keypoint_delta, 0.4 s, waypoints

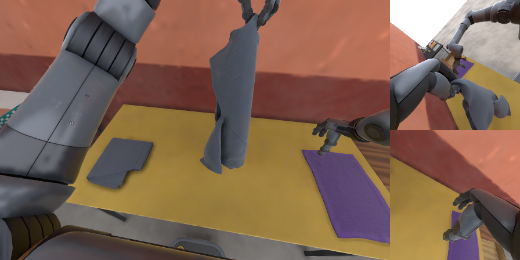R 453 421 313, 1 100 0, 40 0 92, 73, tips 17 2 124, 28 92 125, 6 92 125, -17 92 121. L 132 87 411, 0 100 1, -91 0 41, 0, tips 17 -43 121, 25 -59 126, 6 -56 124, -13 -51 121. Base. Head 9 49. Camera 962, 0 75 66, 100 0 0

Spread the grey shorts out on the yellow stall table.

R500500500502500504498500495t500500500i500500500m500500500r500501500 L500499500500500499500500499t503478489i498521491m500506497r500500500 B500500500 E500500
